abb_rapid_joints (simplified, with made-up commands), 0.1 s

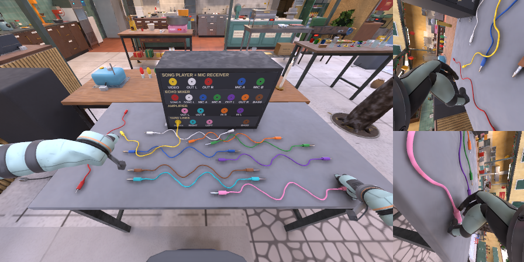R joints 70 109 -114 116 3 -43 100, 374 -579 2, 6 -52 -85, 100 4 5, 13, tips 14 21 91, 15 57 92, 5 37 63. L joints 69 83 -69 133 68 -108 96, 475 334 117, 6 53 -84, -100 3 -5, 14, tips 14 -21 90, 14 -58 91, 5 -36 63. Torso joints 202. Base. Head 0 35. Camera 172 -1 525, 71 0 -71, 0 -100 0
T_ROB_R: MoveAbsJ [70.4,109.3,-114.4,115.5,2.8,-42.8,100.4], v10, fine, tool0;
T_ROB_R: g_MoveTo 13.3;
T_ROB_R: Set_thumb [14.2,21.1,90.8];
T_ROB_R: Set_index [14.5,57.4,91.7];
T_ROB_R: Set_middle [5.2,36.5,62.6];
T_ROB_L: MoveAbsJ [69.3,82.7,-68.7,132.9,68.4,-107.9,95.6], v10, fine, tool0;
T_ROB_L: g_MoveTo 13.7;
T_ROB_L: Set_thumb [14.4,-20.8,90.3];
T_ROB_L: Set_index [14.1,-58.0,91.4];
T_ROB_L: Set_middle [5.3,-36.2,62.6];
Set_torso [202.2];
Set_base [0.0,0.0,0.0];
Set_head [0.0,34.9];

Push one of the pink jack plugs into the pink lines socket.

T_ROB_R: MoveAbsJ [70.4,109.3,-114.4,115.5,2.9,-42.8,100.3], v10, fine, tool0;
T_ROB_R: g_MoveTo 6.2;
T_ROB_R: Set_thumb [14.2,26.0,90.8];
T_ROB_R: Set_index [14.6,52.3,91.7];
T_ROB_R: Set_middle [5.2,36.6,62.8];
T_ROB_L: MoveAbsJ [69.3,82.6,-68.7,132.8,68.4,-107.9,95.5], v10, fine, tool0;
T_ROB_L: g_MoveTo 13.3;
T_ROB_L: Set_thumb [14.4,-21.5,89.9];
T_ROB_L: Set_index [13.8,-58.3,91.6];
T_ROB_L: Set_middle [5.4,-36.2,62.3];
Set_base [0.0,0.1,0.0];
Set_head [-0.1,34.9];
